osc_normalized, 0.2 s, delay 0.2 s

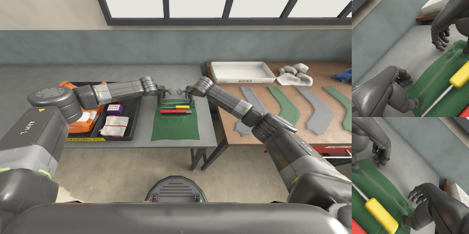R 606 -82 15, 2 0 -100, 98 21 2, 44, tips 15 17 124, 21 76 125, 4 76 125, -13 77 122, -27 79 109. L 607 90 15, 2 0 -100, -98 21 -2, 44, tips 15 -17 124, 21 -76 125, 4 -76 125, -13 -77 122, -28 -79 110. Base. Head 0 52. Camera 92 0 560, 57 0 -82, 0 -100 0

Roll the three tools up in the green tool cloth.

[0.002, 0.002, -0.005, 0.000, 0.000, 0.000, 0.08, 0.000, 0.000, 0.000, 0.000, 0.000, 0.000, 0.000, 0.000, 0.000, 0.000, 0.000, 0.000, 0.000, 0.000, 0.000, -0.006, -0.001, -0.004, 0.000, 0.000, 0.000, 0.08, 0.000, 0.000, 0.000, 0.000, 0.000, 0.000, 0.000, 0.000, 0.000, 0.000, 0.000, 0.000, 0.000, 0.000, 0.000, 0.000, 0.000, 0.000, 0.000, 0.000]
